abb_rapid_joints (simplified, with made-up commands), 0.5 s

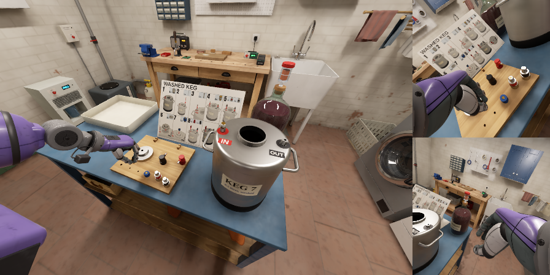R joints 117 95 -58 122 -78 64 -152, 435 -314 392, 17 32 -93, 97 10 21, 20, tips 15 29 125, 24 64 125, 6 64 125, -10 40 66. L joints 66 101 -66 115 93 -24 -10, 402 408 95, 0 0 -100, -93 37 0, 2, tips 16 -39 125, 24 -54 125, 6 -58 126, -11 -43 56. Torso joints 397. Base. Head 18 43. Camera 177 26 522, 70 23 -68, 32 -95 0
T_ROB_R: MoveAbsJ [117.4,95.4,-57.8,121.6,-78.4,64.0,-151.5], v10, fine, tool0;
T_ROB_R: g_MoveTo 20.1;
T_ROB_R: Set_thumb [15.4,29.2,124.6];
T_ROB_R: Set_index [23.7,64.3,125.2];
T_ROB_R: Set_middle [6.0,64.3,125.4];
T_ROB_R: Set_ring [-9.9,40.3,65.7];
T_ROB_L: MoveAbsJ [66.2,101.0,-66.0,114.6,93.3,-23.8,-10.4], v10, fine, tool0;
T_ROB_L: g_MoveTo 1.8;
T_ROB_L: Set_thumb [16.1,-39.3,124.7];
T_ROB_L: Set_index [23.8,-54.2,125.0];
T_ROB_L: Set_middle [6.1,-58.0,125.6];
T_ROB_L: Set_ring [-10.6,-42.7,55.7];
Set_torso [396.6];
Set_base [0.0,0.0,0.0];
Set_head [18.5,42.6];

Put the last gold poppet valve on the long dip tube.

T_ROB_R: MoveAbsJ [117.4,95.4,-57.7,121.5,-78.4,64.0,-151.5], v10, fine, tool0;
T_ROB_R: g_MoveTo 20.0;
T_ROB_R: Set_thumb [15.4,29.0,124.6];
T_ROB_R: Set_index [23.5,64.7,125.5];
T_ROB_R: Set_middle [6.0,64.2,125.4];
T_ROB_R: Set_ring [-9.9,40.3,65.8];
T_ROB_L: MoveAbsJ [76.1,100.0,-53.0,120.3,101.6,-45.6,-14.1], v300, fine, tool0;
T_ROB_L: g_MoveTo 0.0;
T_ROB_L: Set_thumb [16.2,-49.5,121.3];
T_ROB_L: Set_index [22.9,-50.9,123.8];
T_ROB_L: Set_middle [5.6,-51.8,122.9];
T_ROB_L: Set_ring [-10.3,-42.3,55.9];
Set_base [0.1,0.0,0.0];
